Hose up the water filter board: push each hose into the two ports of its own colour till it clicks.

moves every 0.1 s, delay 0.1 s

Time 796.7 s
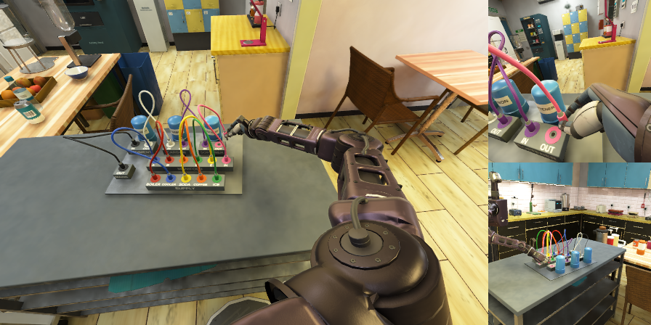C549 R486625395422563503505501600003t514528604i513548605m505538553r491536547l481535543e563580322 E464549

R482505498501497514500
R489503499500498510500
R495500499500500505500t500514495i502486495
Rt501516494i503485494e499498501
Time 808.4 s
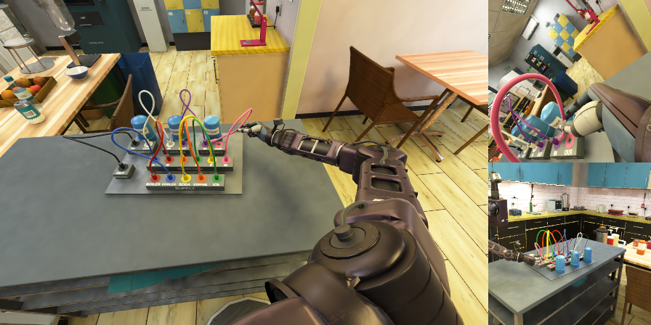C549 R499616391400508505507520598000t513529605i514544606m505537560r491534554l482533548e573582315 E464549

R493491499501500493500r500500498
R489486499503499489500m500500497r500500498l500500498
R487483499503499487500r500500498l500500498
R486482500503499486500m500500498r500500498
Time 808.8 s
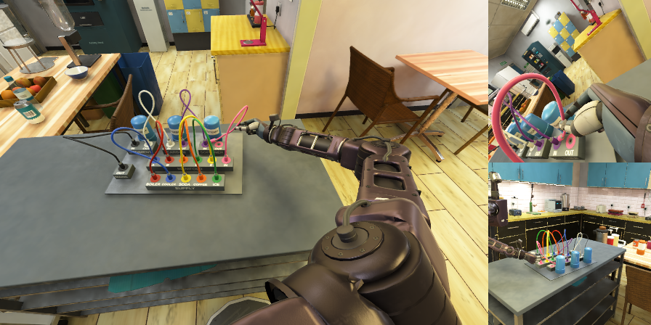C549 R496613391402518505508518598000t513529605i514544606m505537557r491534551l483533546e574579316 E464549

R486482500503499485500m500500498r500501498l500501498
R485482499504498485500m500500498r500501498
R486483499504499486500m500500498
R485484499503499486500m500501498r500501498l500501499
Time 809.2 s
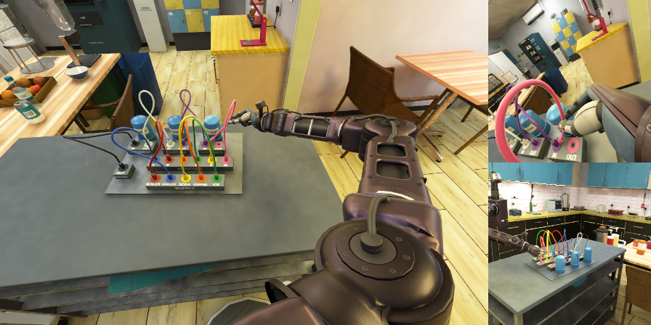C549 R490606392408540505510510599000t513529605i514544606m505537554r492534549l482534544e572565321 E464549

R484484498503499486500
R483484499504499485500r500501499
R483485498504499486500r500501499
R485487498503499488500l500501500
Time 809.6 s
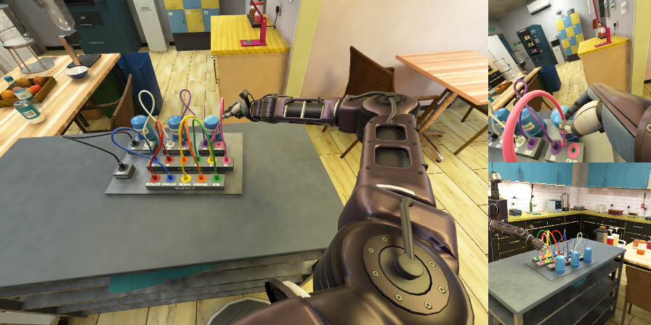C549 R485601392417556506510504599000t513529605i514544606m505538553r492535547l482535543e568557324 E464549

R488491498502499491500
R493494498501499494500e491487503
hold
hold
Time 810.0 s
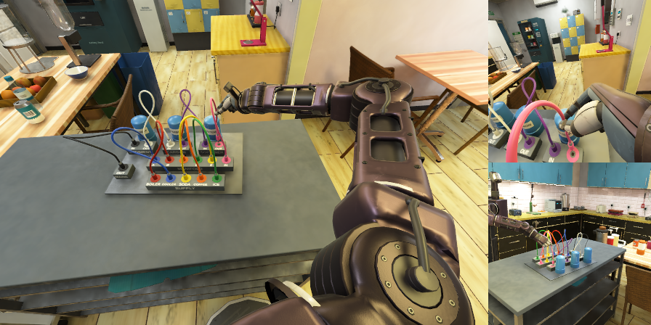C549 R481597392426567507509500600000t513529605i514544606m505538553r492536547l481535543e564552327 E464549

hold
hold
R500500498499500499500
R500501496498500498500
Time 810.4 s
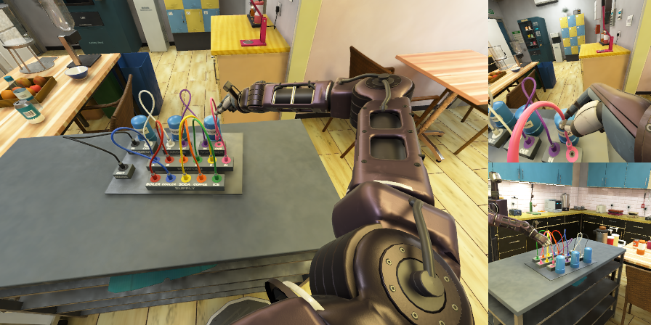C549 R481597392426567507509500600000t513529605i514544606m505538553r492536547l481535543e563551327 E464549

R501501496498500498500
R501501496498500498500
R501500497498500499500
hold
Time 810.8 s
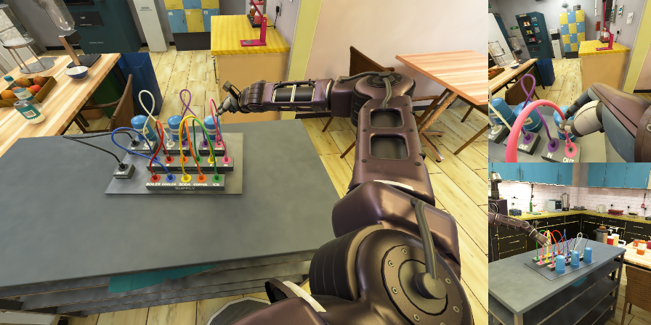C549 R481598391428569505509503600000t513529605i514544606m505538553r492536547l481535543e563550327 E464549

hold
hold
hold
hold
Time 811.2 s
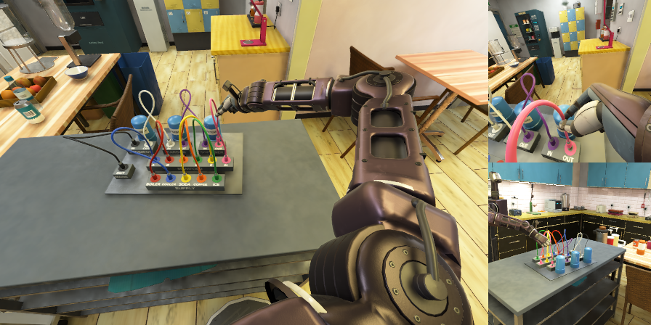C549 R481598391428569504509504600000t513529605i514544606m505538553r492536547l481535543e563550327 E464549

R501500498
R502500498
hold
R500500498
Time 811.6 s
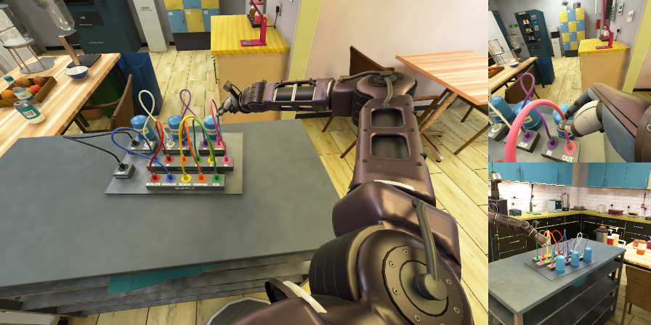C549 R482598390428569504509504600000t513529605i514544606m505538553r492536547l481535543e564550326 E464549

R500501498
R499503498
R499503499
R499503499
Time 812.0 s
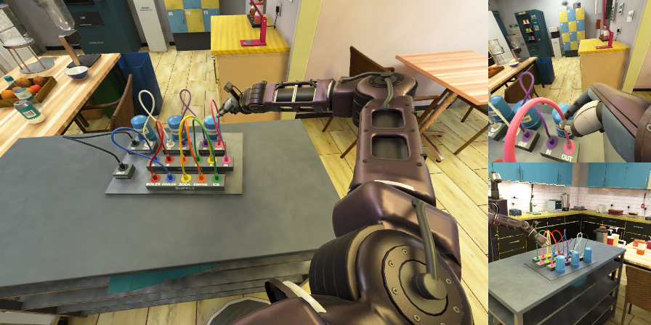C549 R482599390428569504509504600000t513529605i514544606m505538553r492536547l481535543e564550326 E464549

R498504500
R498506501
R497506502i503483493
R497504502
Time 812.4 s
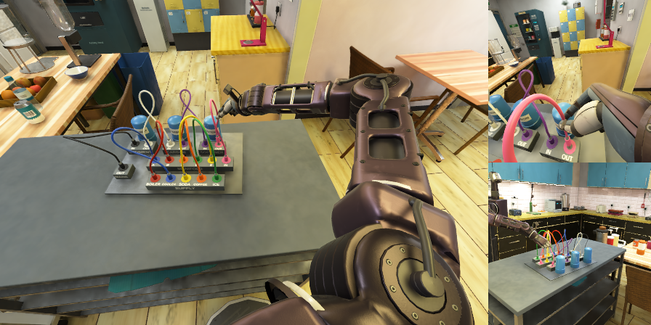C549 R481601391428569504509504600000t513529605i514544606m505538553r492536547l481535543e562551327 E464549

R498502500
hold
Rt501519493
hold
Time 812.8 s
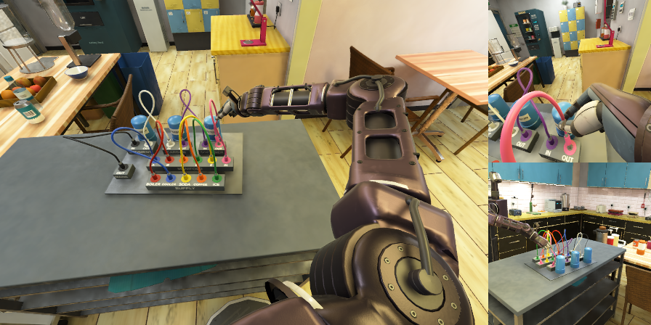C549 R481602392428569504509504600000t513529605i514543606m505538553r492536547l481535543e562552327 E464549

hold
R501499497
R502498495
R503497493
R503497493
